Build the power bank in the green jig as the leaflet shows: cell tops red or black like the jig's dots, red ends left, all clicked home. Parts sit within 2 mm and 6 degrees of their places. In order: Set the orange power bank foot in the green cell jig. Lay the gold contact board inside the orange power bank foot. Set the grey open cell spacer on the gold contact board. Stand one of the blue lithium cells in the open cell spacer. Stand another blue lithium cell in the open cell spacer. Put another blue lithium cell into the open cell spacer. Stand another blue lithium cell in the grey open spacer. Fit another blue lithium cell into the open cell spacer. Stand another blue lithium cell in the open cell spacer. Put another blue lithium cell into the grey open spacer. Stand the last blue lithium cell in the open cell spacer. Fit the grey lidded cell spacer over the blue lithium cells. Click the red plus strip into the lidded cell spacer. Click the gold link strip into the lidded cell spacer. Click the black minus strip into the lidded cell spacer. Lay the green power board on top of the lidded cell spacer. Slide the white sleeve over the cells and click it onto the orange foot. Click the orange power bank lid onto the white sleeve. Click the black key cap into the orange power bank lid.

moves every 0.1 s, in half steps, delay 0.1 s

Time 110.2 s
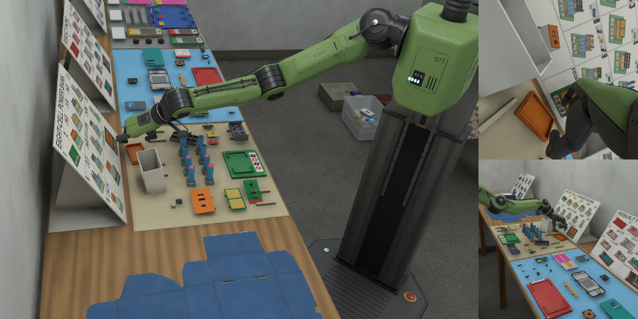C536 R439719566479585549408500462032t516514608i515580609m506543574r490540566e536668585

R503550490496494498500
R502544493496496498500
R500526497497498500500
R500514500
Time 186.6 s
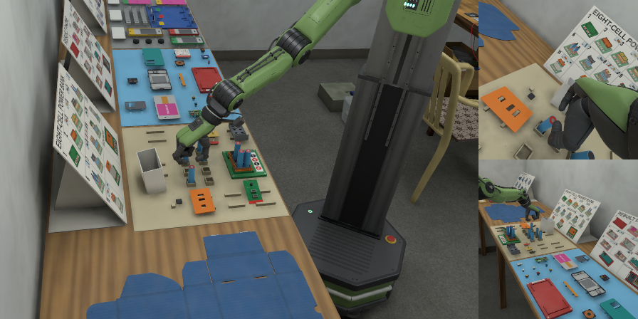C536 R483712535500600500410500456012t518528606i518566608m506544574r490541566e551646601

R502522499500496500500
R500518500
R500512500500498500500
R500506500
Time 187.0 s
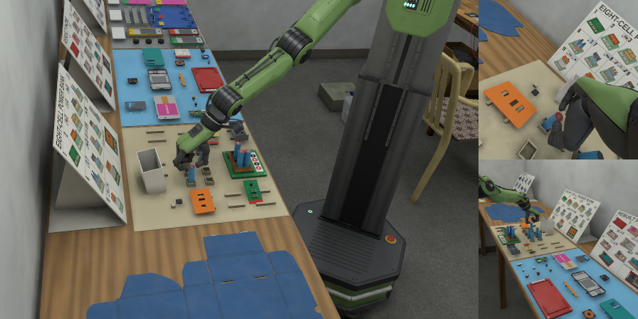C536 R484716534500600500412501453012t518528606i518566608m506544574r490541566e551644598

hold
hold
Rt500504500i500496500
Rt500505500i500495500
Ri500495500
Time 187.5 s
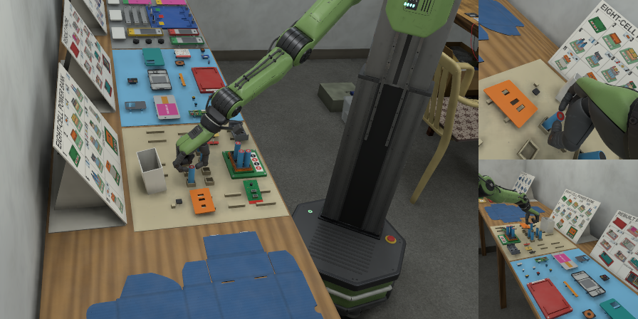C536 R484718534500600500412500453011t518528606i518565608m506544574r490541566e551644598

Ri501495500
Rt500499500i500498499
Rt500502498i501496497m500500498r500500498
Rt501505497i501494496m500500497r500500497
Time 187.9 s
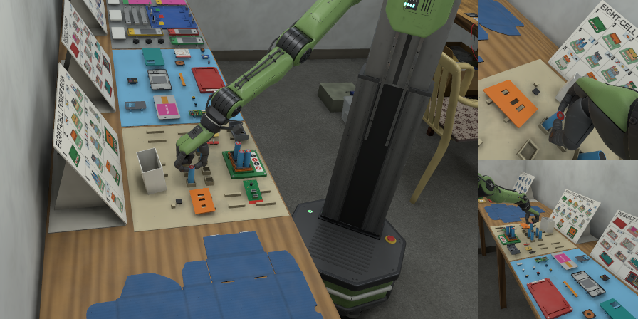C536 R484718534500600500412500453006t517531607i518561609m506544574r490541566e551644598

Rt501506497i501495497m500500497
R500498500t501507497i501493497m500500497r500500497
R500490500t500506498m500500497r500500497
R501480502500502500500m500500497
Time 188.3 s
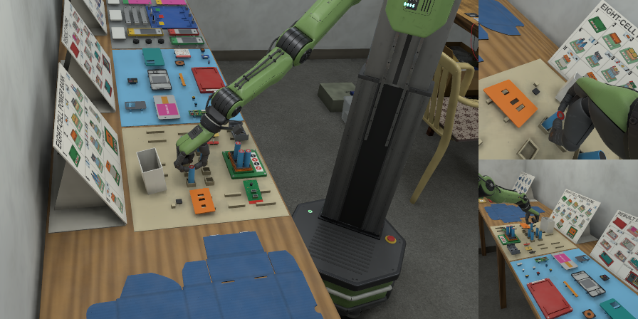C536 R484718534500600500412501453005t518532606i518561607m506544571r490541563e551644598

R504468502500504500500m500500497r500500497
R509458508502506499500
R523460520504506499500m500500497r500501497
R539466531504506499500
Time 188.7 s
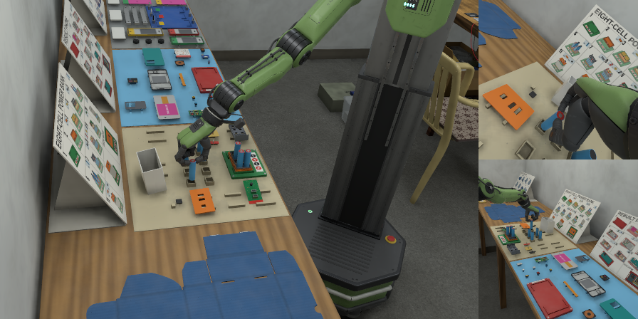C536 R484711535500600501410501455005t518532606i518561608m507544567r490541559e552647602

R549470540503506500500m500500497r500501498
R555468548498506501500
R563468552498506501500m500501498r500501499
R569470556497508500500
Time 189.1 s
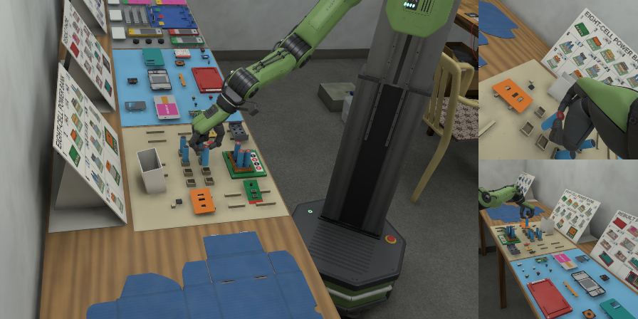C536 R494704544500600502408501460005t518532606i518561608m507544564r490542557e555656617

R567472557497508500500
R563474552499506498500
R551480539499506498500
R536486527499504498500
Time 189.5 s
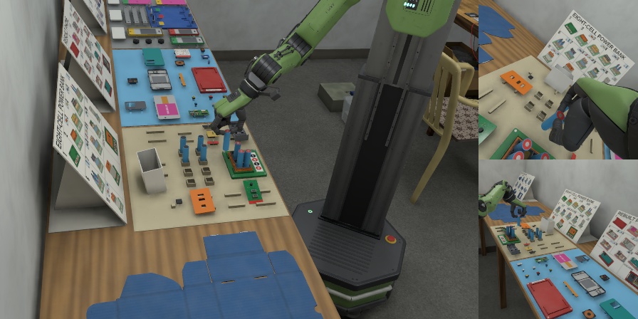C536 R509698557499600501406500465005t518532606i518561608m507545563r490543556e559661634

R519494515
hold
hold
hold
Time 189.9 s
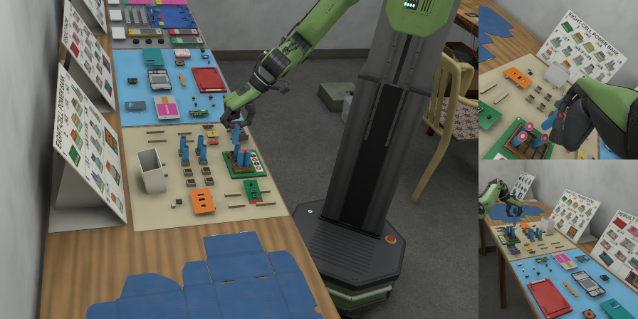C536 R513696561500600500406500466005t518532606i518561608m507545563r490543556e560662639

hold
hold
R517498512500498500500
R532498525500496500500
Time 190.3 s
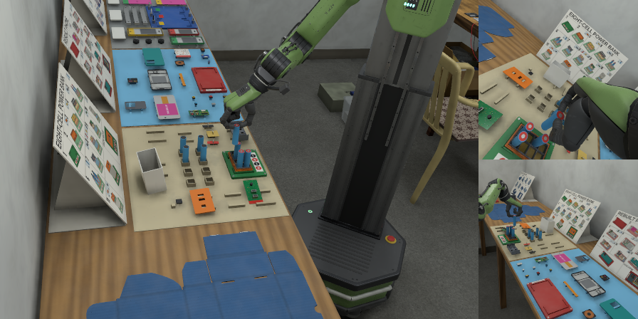C536 R514696561500600500406500466005t518532606i518561608m507545563r490543556e560662639

R535500529500496500500
R528502524500496500500
R518508514500496500500
R509514505500494500500
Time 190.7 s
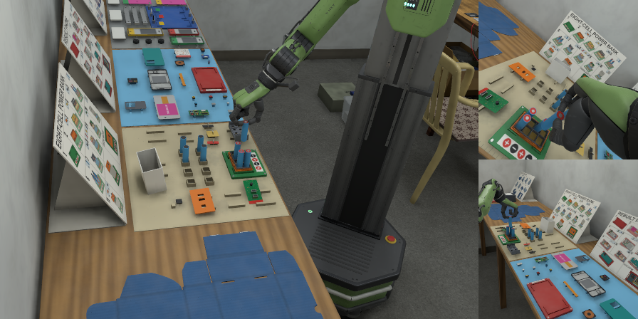C536 R520696566499600500407500463005t518532606i518561608m507545563r490543556e562662646

R504524499500492500500
R503534500502492499500
R503542500500492500500
R500544500500490500500
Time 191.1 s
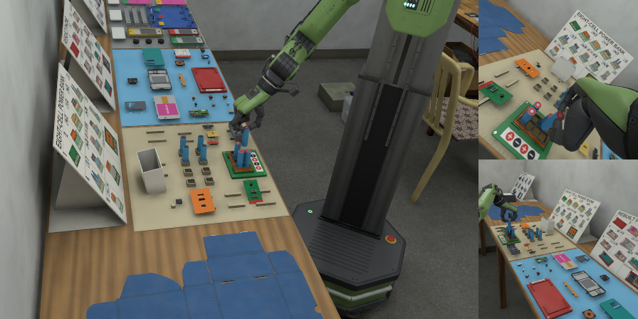C536 R521702567500600501409500458005t518532606i518561608m507545563r490543556e564663648

R500536500500492500500
R500528500500494500500
R502522499500494500500
R502516499
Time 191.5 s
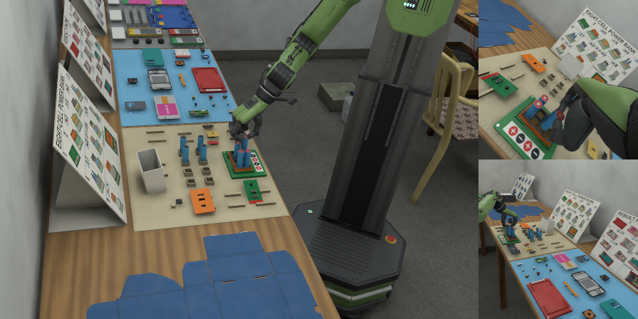C536 R521710567500600501412500453005t518532606i518561608m507545563r490543556e566664649

R500510500498498501500
R500508500
R500504500500498500500
hold
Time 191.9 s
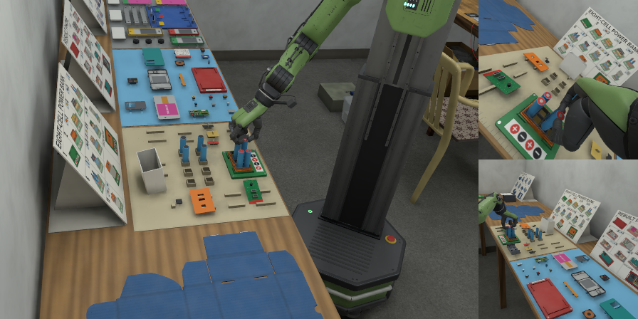C536 R521712567500600500413500451005t518532606i518561608m507545563r490543556e567664649

hold
Rt500503499i500496499
Rt500499500i500499500
Rt500498500i500502500
Rt500497501i500503500
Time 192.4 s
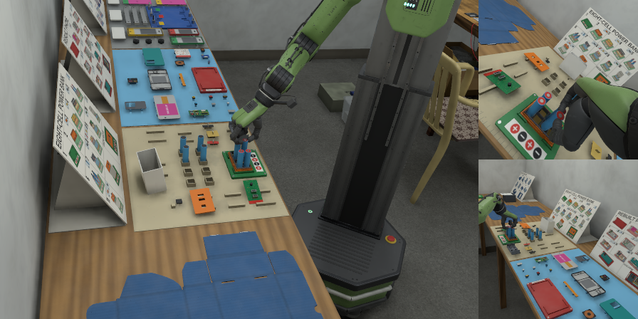C536 R521712567499600500413500451006t518531607i518561608m507545563r490543556e567664649

Rt500497500
Ri500502500
Rt500500499
Ri499502500
